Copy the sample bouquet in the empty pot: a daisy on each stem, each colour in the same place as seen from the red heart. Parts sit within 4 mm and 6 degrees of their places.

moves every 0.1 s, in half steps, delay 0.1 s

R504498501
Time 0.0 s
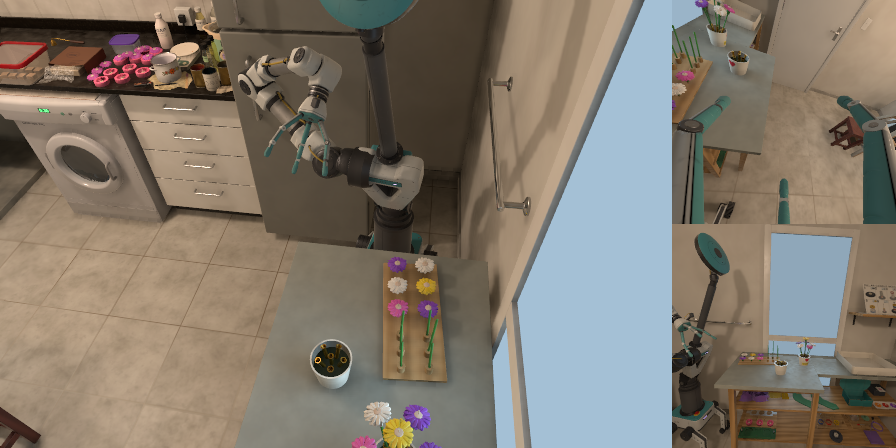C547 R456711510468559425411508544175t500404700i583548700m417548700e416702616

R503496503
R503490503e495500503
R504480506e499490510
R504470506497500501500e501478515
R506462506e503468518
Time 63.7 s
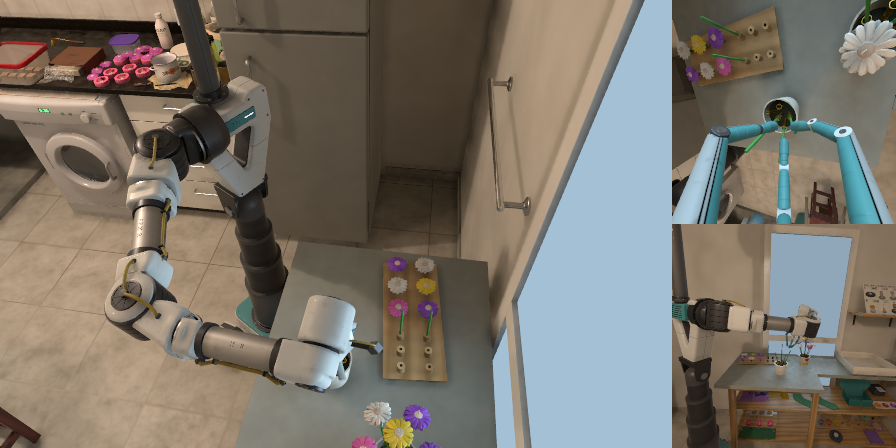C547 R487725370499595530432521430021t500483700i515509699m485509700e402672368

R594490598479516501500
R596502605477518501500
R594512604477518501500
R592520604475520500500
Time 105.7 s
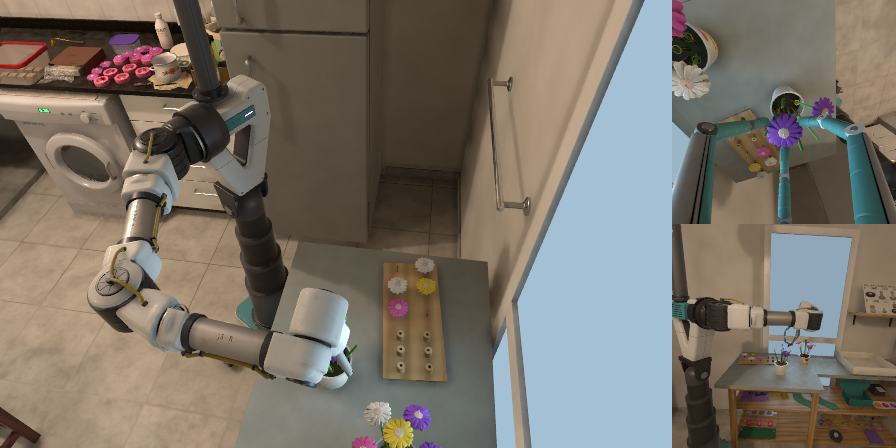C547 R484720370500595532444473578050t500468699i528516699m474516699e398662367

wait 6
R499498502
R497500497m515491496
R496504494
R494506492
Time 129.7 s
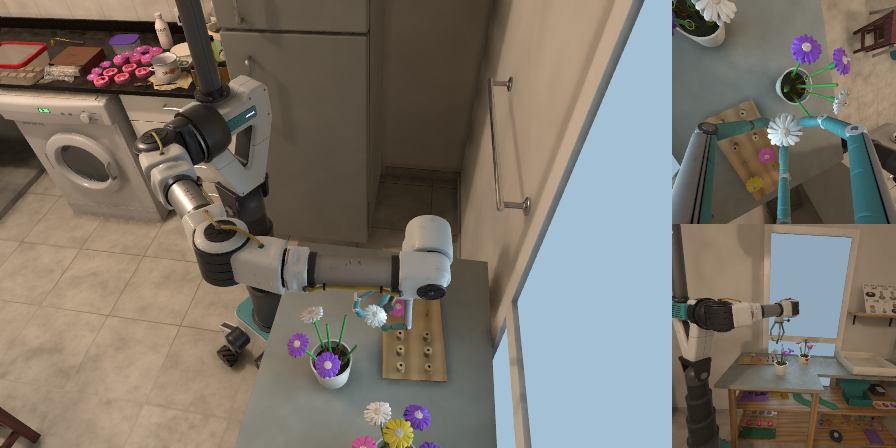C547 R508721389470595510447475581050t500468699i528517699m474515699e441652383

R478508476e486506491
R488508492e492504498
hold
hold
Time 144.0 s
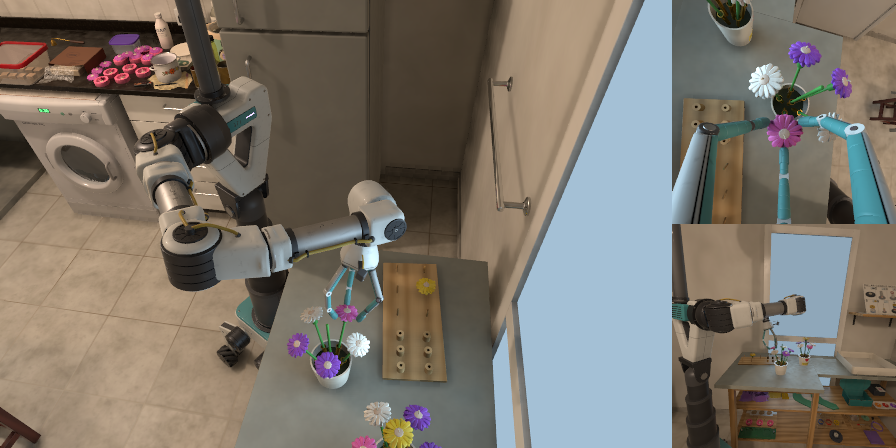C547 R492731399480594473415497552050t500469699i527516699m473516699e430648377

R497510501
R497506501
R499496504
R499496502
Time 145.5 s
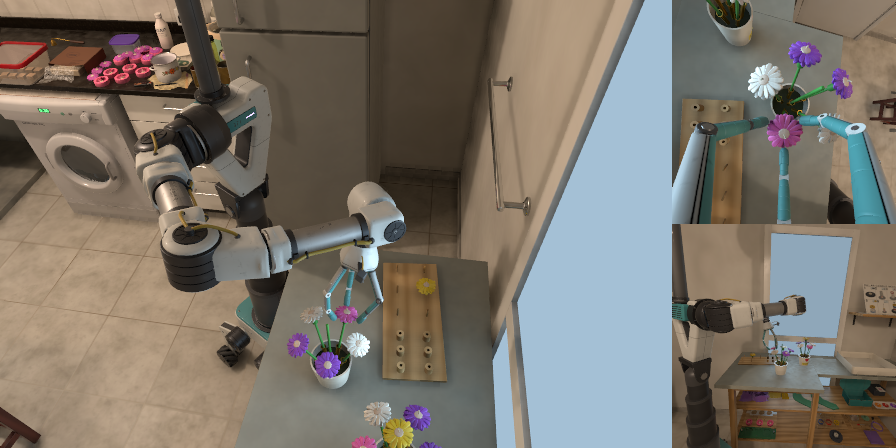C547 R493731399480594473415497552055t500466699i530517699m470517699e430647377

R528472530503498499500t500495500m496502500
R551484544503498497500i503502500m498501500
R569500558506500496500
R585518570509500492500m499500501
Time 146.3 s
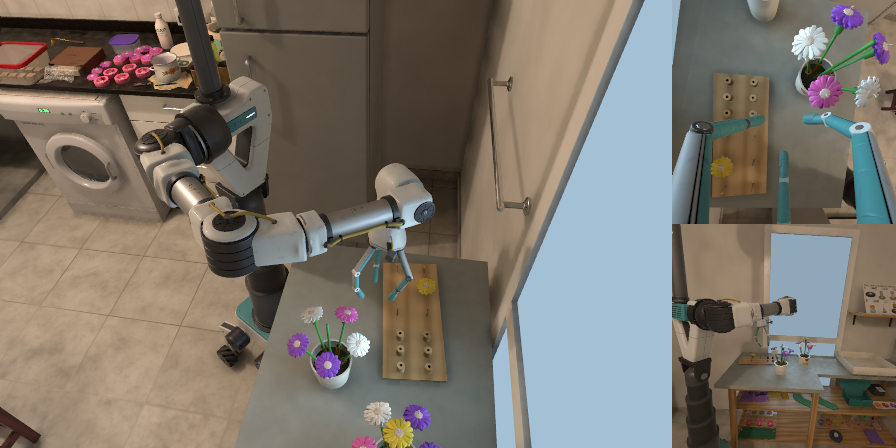C547 R514732417486597481414498552066t500461699i534520699m465520700e449653388

R590548572517500487500
R589550569516500484500
R587554568515500486500
R583558567514500488500
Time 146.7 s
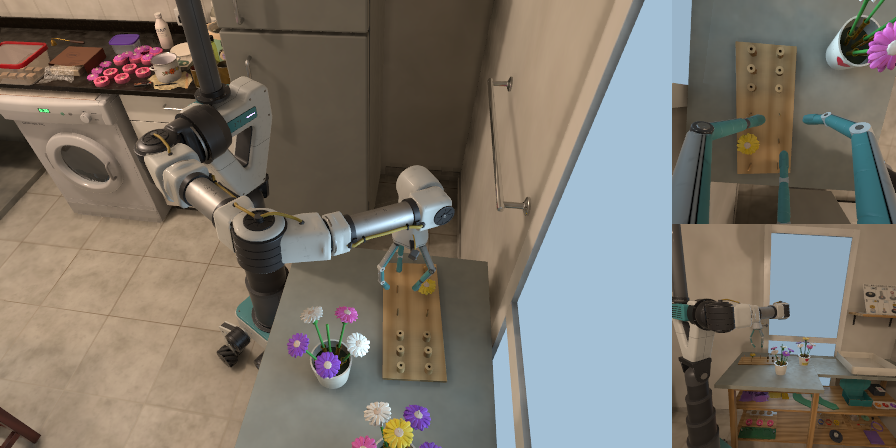C547 R528740428492599490414498551066t500461699i534520699m465520700e456659394

R580558564512500489500
R567554553509500490500
R551550542
R531540527504500495500
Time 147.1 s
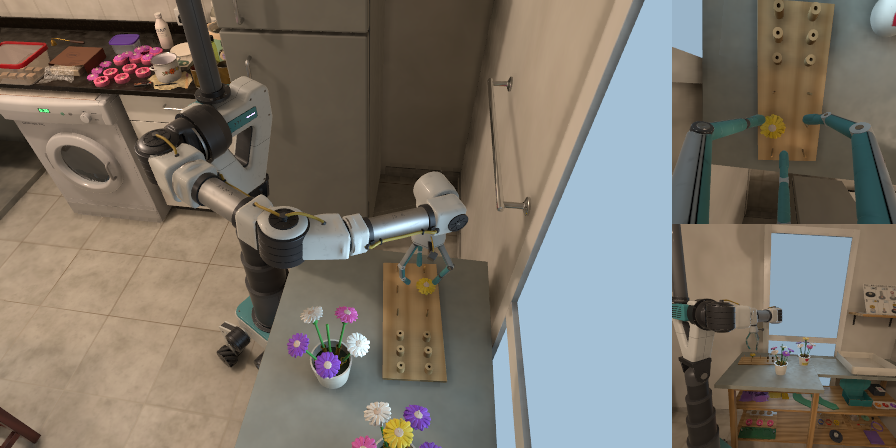C547 R543750439498600498414499551066t500461699i534520699m465520700e464667403

R518528516
hold
R501504504
hold
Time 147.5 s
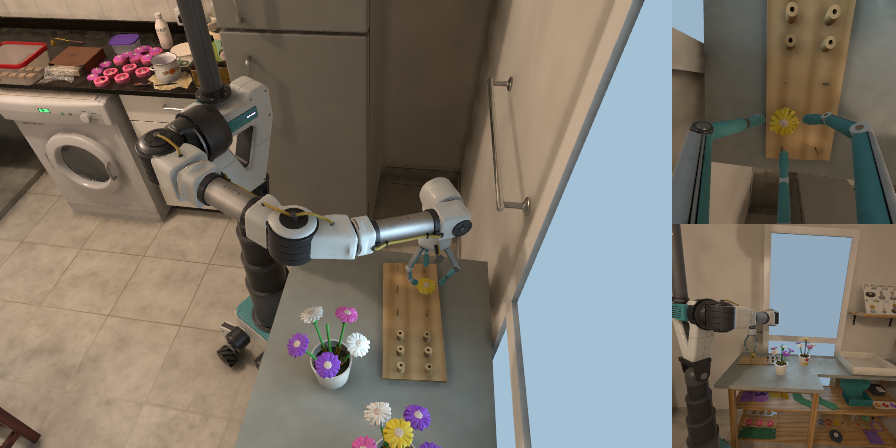C547 R547756443500600500414500551066t500461699i534520699m465520700e467671407

hold
hold
R499510502
R499522502
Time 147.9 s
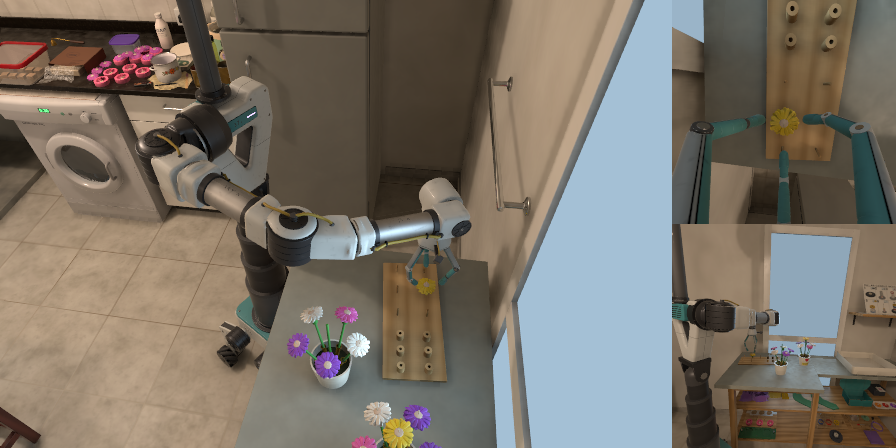C547 R547757443500600500414500551066t500461699i534520699m465520700e466671407

R499540504
R499550504
R499546504
R499534502
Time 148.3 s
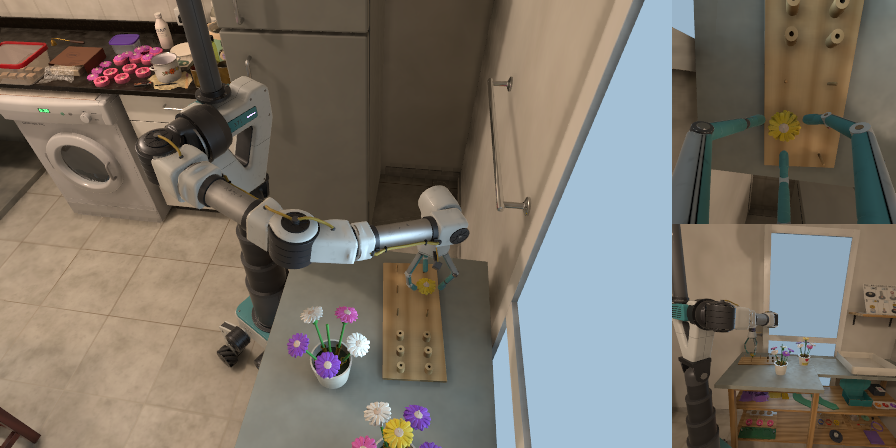C547 R547764443500600500414500551066t500461699i534520699m465520700e467674408

hold
R499508504
hold
Rt500502500i498499500m503499500
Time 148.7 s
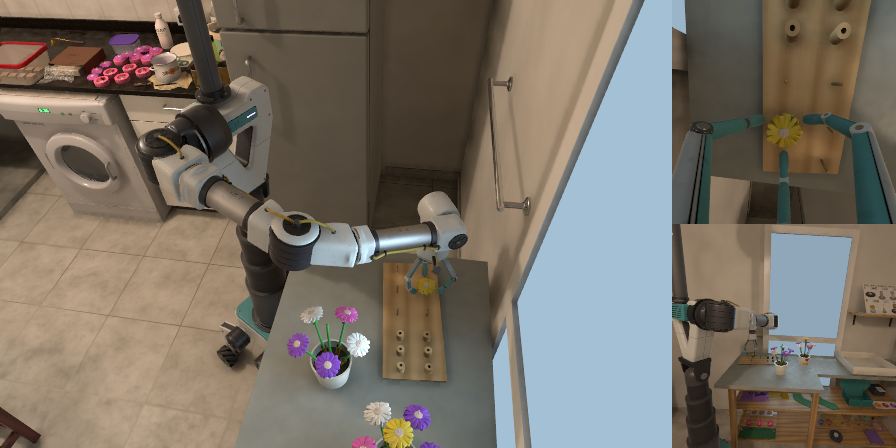C547 R547767443500600500414500551066t500461699i534520699m465520700e467677409

Rt500504500i496498500m505498500
Rt500504500m505497500
Rt500504500i496498500m504497500
Rt500504500i496497500m505497500
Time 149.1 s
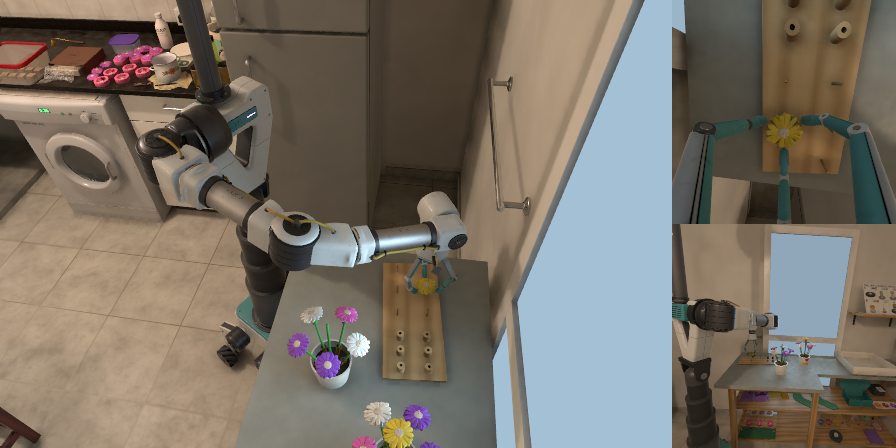C547 R547767443500600500414500551056t500465699i530518699m471517700e467677409

Rt500504500i496497500m505497500
Rt500500501i499500500m501499500
Rt500504499i493496498m507496498
Rt500510498i487493497m513493497
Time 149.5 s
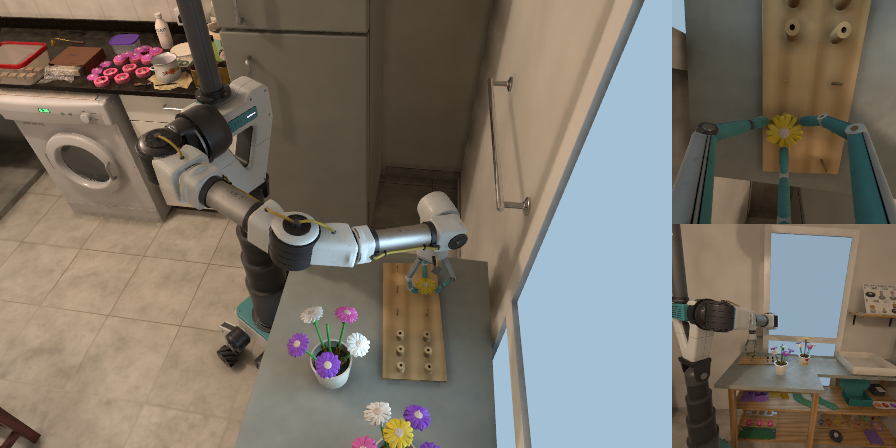C547 R547767443500600500414500551053t500466700i529517700m472516700e467677409

Rt500514497i484491496m516491495
Rt500512497
Ri485491496m516490495
hold
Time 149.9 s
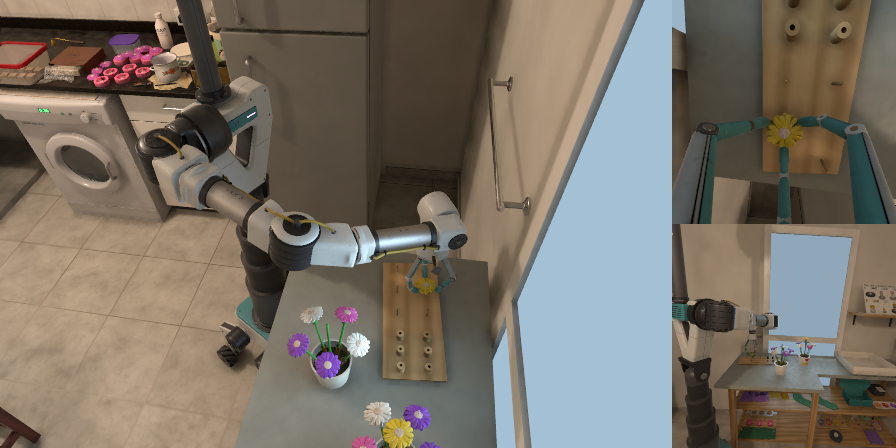C547 R547767443500600500414500551050t500468699i528516699m474516699e467677409

hold
R499484502
R499470502
R497444501
R490426497
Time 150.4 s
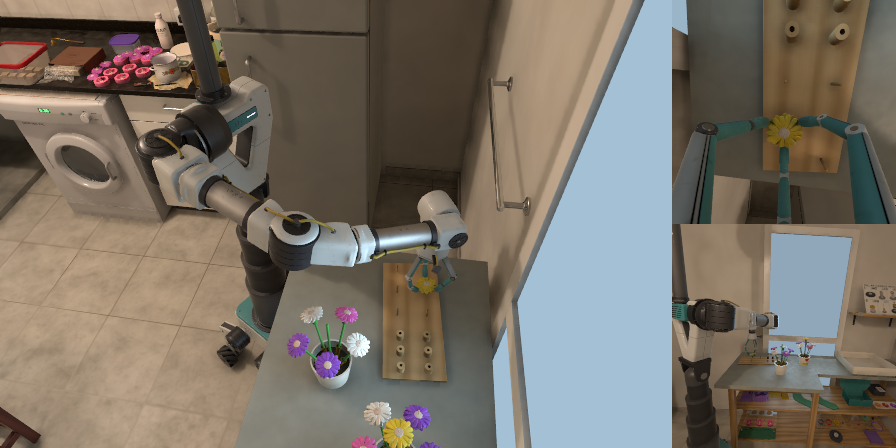C547 R547765443500600500414500551050t500468699i528516699m474516699e467676408

R474408483
R454402466
R436404452
R424410444
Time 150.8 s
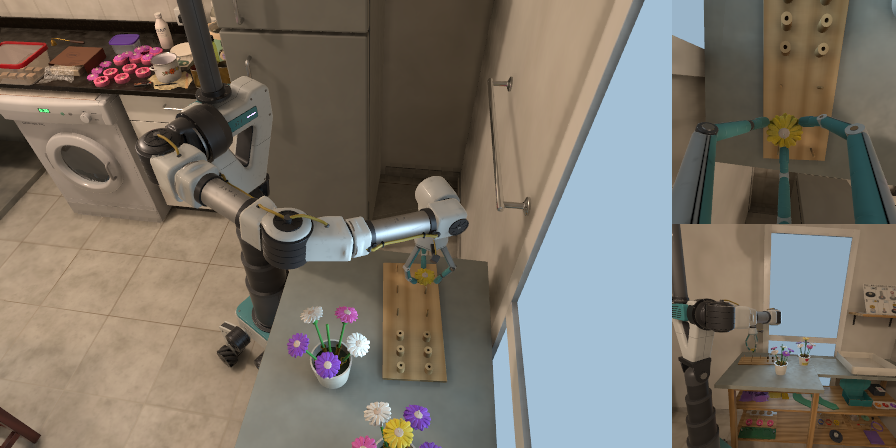C547 R542749439500600499414501551050t500468699i528516699m474516699e460666399

R418416442
R417420439
R415426439e416460435
R414428436e412458440
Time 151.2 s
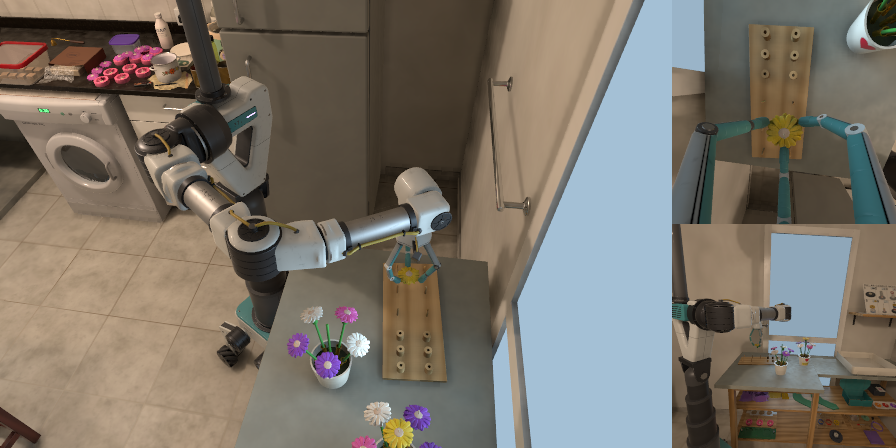C547 R530737429501600499414501551050t500468699i528516699m474516699e450660389

R412430435
R410434435
R410434435m514490496
R410436433
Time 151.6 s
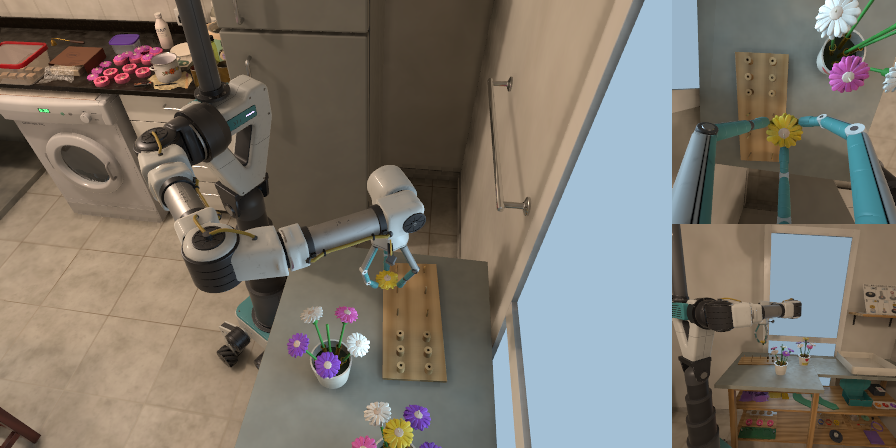C547 R513723416501600500414501551050t500468699i528516699m474516699e430652377

R409438432
R409442432
R409446432
R412454435
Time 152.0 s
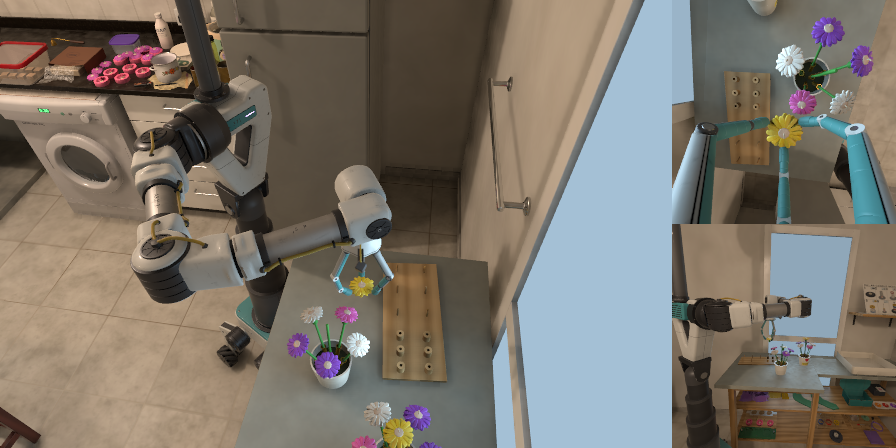C547 R499714405501600500414501551050t500468699i528516699m474515699e417649372

R422464443
R435476454
R454490468
R473502481
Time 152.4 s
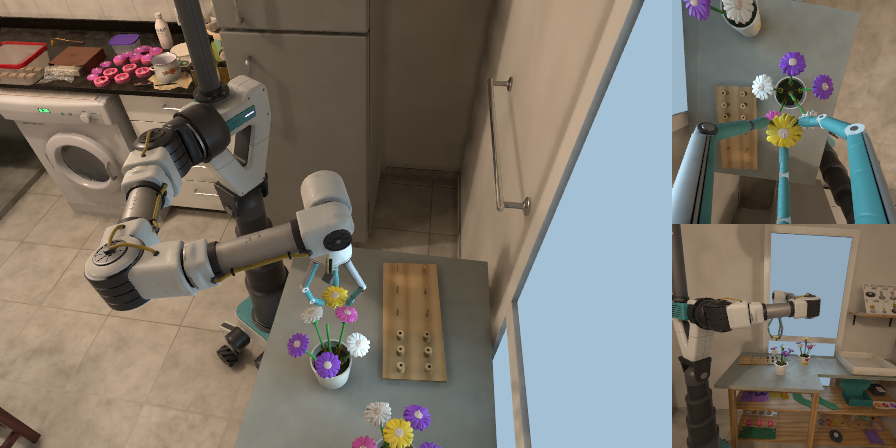C547 R485708394501600500414501551050t500468699i528516699m474515699e401648368

hold
hold
hold
R499498504
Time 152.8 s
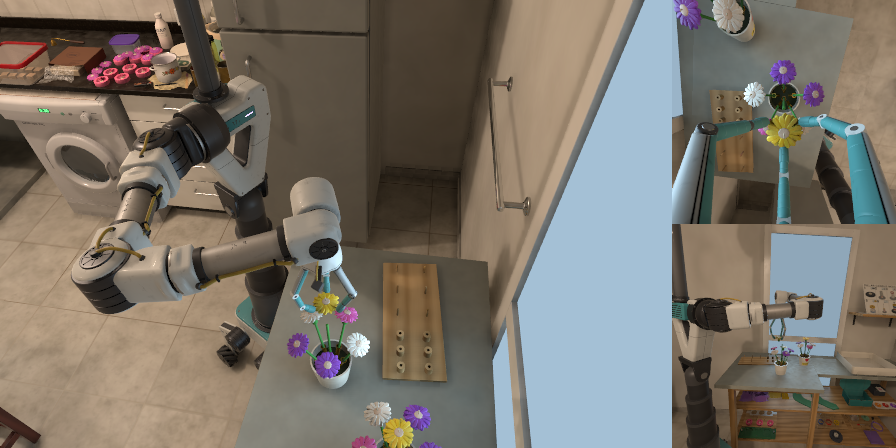C547 R482708391500600500414500551050t500468699i528516699m474515699e398649368

hold
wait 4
R499498502
R501500498
R501500492
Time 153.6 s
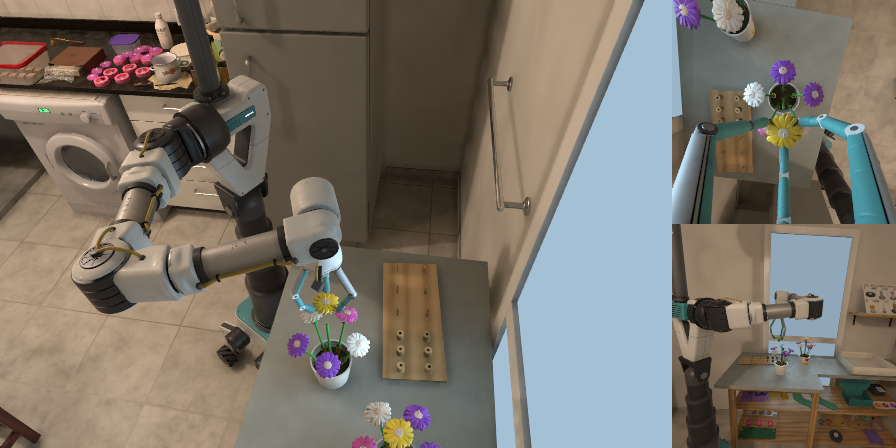C547 R482708391500600500414500551050t500468699i528516699m474515699e397649368

R499502489
R499502489
R499502489e490500499
R499502489e490500499
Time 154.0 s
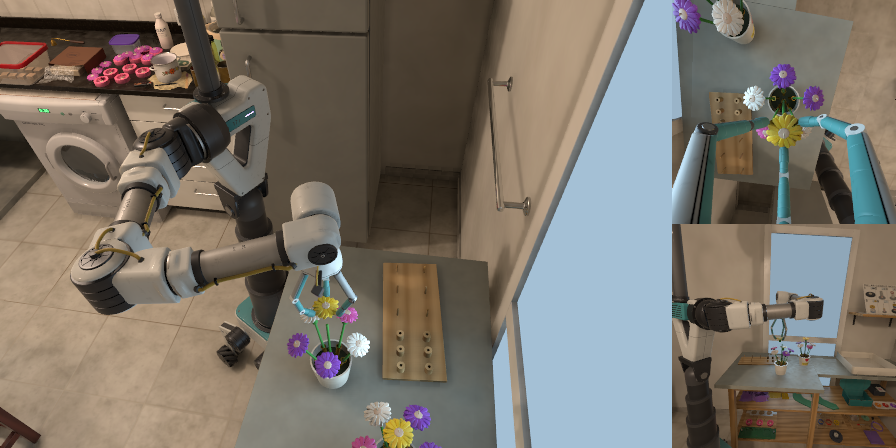C547 R482709388500600500414500551050t500468699i528516699m474515699e397649368

R499502491e490500499
R501504492e488504498
R501504492
R501506492
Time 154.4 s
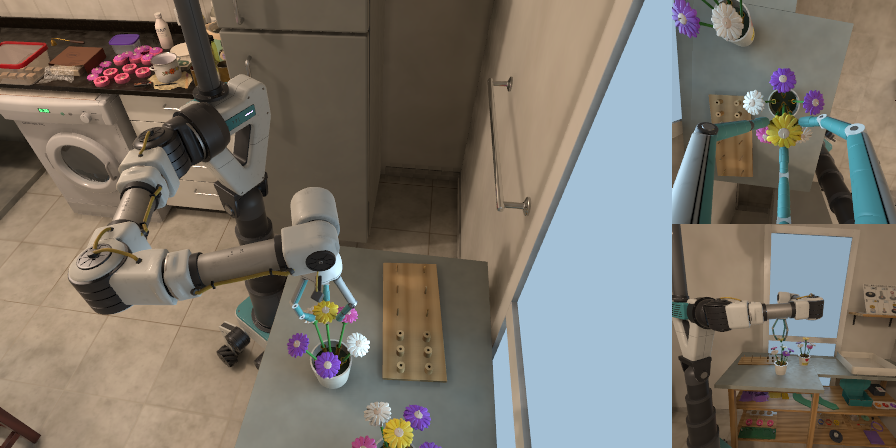C547 R482710386500600500414500551050t500468699i528516699m474515699e396649368

R500506494500500500500
R499508496
R499510497
R499512502
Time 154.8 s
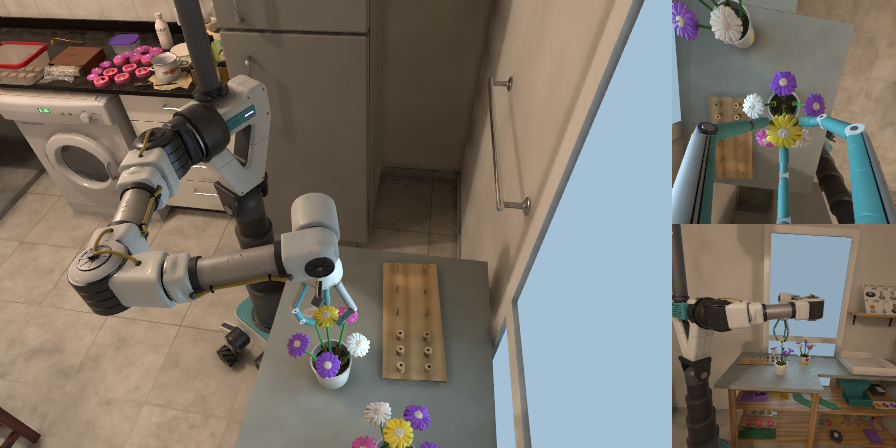C547 R482712384500600500414500551050t500468699i528516699m474515699e395650367

R501512504
R501512504
R500510506
R499508510
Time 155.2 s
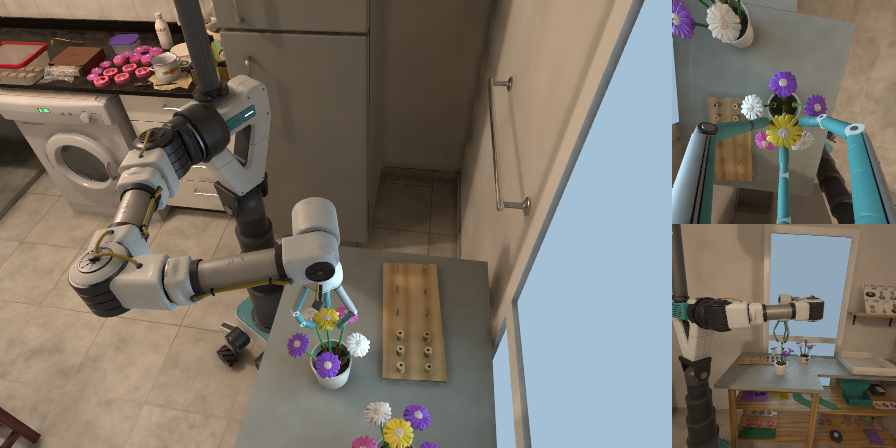C547 R482714384500600500414500551050t500468699i528516699m474515699e395650367

R498506512
R497504510
R499504504
R501506498
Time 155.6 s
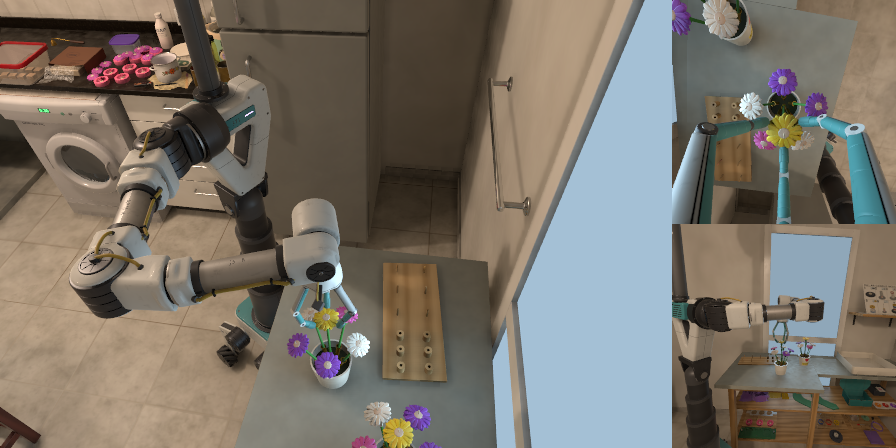C547 R482716385500600500414500551050t500468699i528516699m474515699e395651367

R502506494
R502506492
R502508494
R501510498
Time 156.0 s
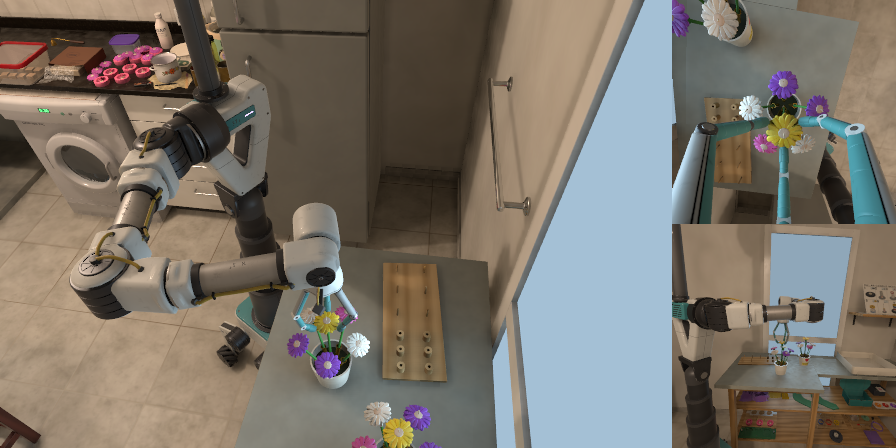C547 R482717384500600500414500551050t500468699i528516699m474515699e395652367

R499512502
R501510504i485490496m515489496
R501506504
R499496502
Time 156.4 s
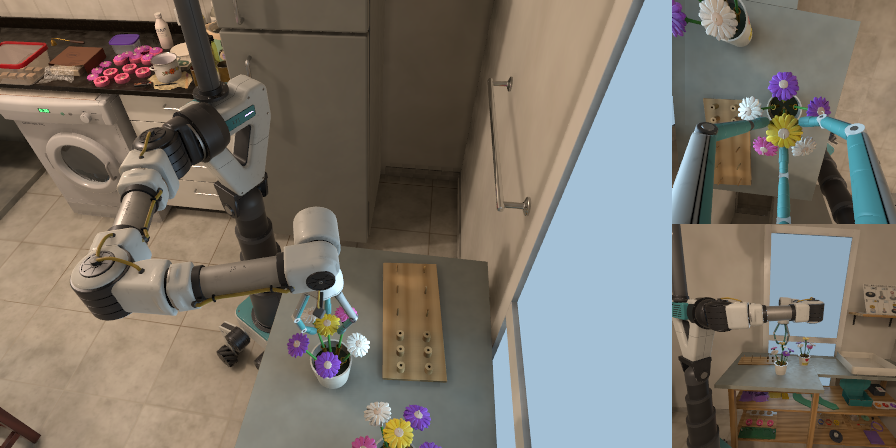C547 R482719384500600500414500551050t500468699i527516699m473515699e395653367

R499496502
hold
hold
hold
hold
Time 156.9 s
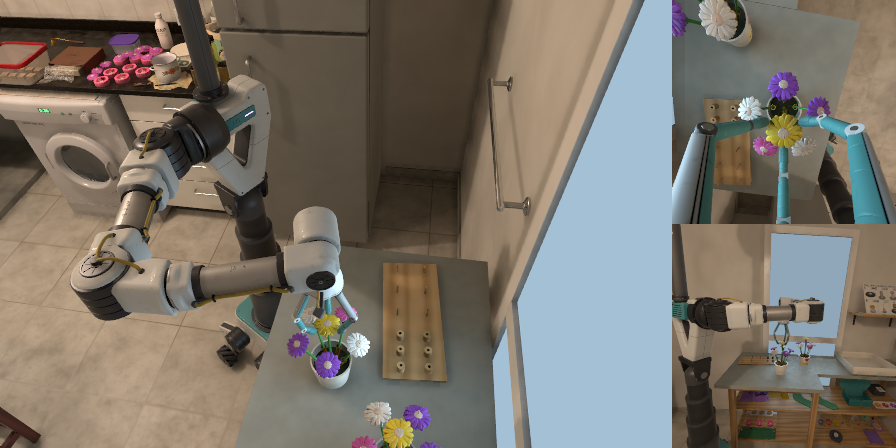C547 R482719384500600500414500551050t500467699i527516699m473515699e395653367

R501498503t500507499i492495498m508495498
Rt500501500i499499500m501499500
Rt500499500i501500500m499500500
Rt500498500i501501500m499501500
Rt500498500i502501500m499501500
Rt500498500i502501500m498501500
Rt500496500i504502500m494503500
Ri504502500m495503500
